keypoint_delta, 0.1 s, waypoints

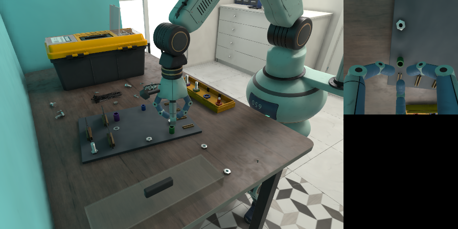R -1 394 599, 1 100 1, -1 -1 100, 26, tips 0 -21 132, 18 10 132, -19 11 133. Base. Camera 453, -1 53 85, 100 1 0

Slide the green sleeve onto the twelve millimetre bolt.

R497512497500500494498500503i501500500m500500500 B500500500
